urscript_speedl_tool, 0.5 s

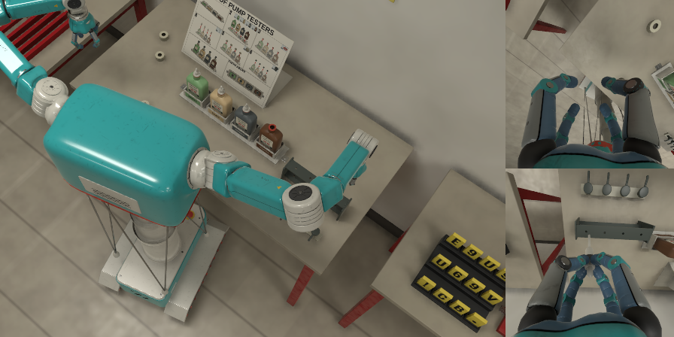R 359 1522 691, 0 100 1, -18 -1 98, 9, tips 0 -10 123, 11 0 123, 0 13 124, -12 0 123. L -497 1517 1181, -1 100 -1, 60 1 80, 50, tips 0 31 123, 32 0 123, 0 -32 123, -31 0 123. Base. Camera 1796, 4 91 42, 100 -4 0

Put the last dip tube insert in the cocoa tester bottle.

speedl(in_tool([0.134, 0.215, -0.057, 0.00, 0.00, -1.23]), a=5) # right
rq_move(255) # right
set_thumb([0.000, 0.000, 0.000]) # right
set_index([0.000, 0.000, 0.000]) # right
set_middle([0.000, 0.000, 0.000]) # right
set_ring([0.000, 0.000, 0.000]) # right
speedl(in_tool([0.000, 0.000, 0.000, 0.00, 0.00, 0.00]), a=5) # left
rq_move(155) # left
set_thumb([0.000, 0.000, 0.000]) # left
set_index([0.000, 0.000, 0.000]) # left
set_middle([0.000, 0.000, 0.000]) # left
set_ring([0.000, 0.000, 0.000]) # left
set_base([0.000, 0.000, 0.000])
